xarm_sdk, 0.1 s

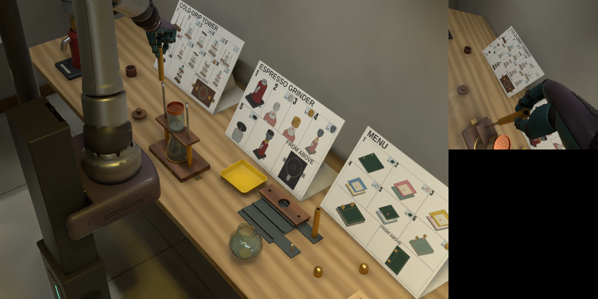R 415 359 403, 1 -1 -100, 86 51 0, 9, tips 14 32 124, 24 55 126, 6 57 125, -10 42 56, -22 42 51. Base. Camera -359 -1049 1377, 44 61 -65, 81 -59 0
arm.set_servo_cartesian([415.5, 359.3, 402.6, 179.9, 0.4, 120.8])
arm.set_gripper_position(78)
arm.move_thumb(14.2, 32.4, 124.3)
arm.move_index(23.6, 55.2, 125.6)
arm.move_middle(5.9, 57.1, 124.8)
arm.move_ring(-9.8, 42.2, 56.1)
arm.move_little(-21.8, 42.0, 50.8)
base.move(0.0, 0.0, 0.0)

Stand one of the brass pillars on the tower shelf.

arm.set_servo_cartesian([418.2, 358.0, 393.8, 179.9, 0.5, 120.7])
arm.set_gripper_position(0)
arm.move_thumb(16.2, 43.5, 121.1)
arm.move_index(22.2, 48.6, 123.4)
arm.move_middle(5.7, 52.5, 122.9)
arm.move_ring(-9.9, 42.4, 56.0)
arm.move_little(-21.3, 41.7, 51.1)
base.move(0.0, 0.1, 0.0)
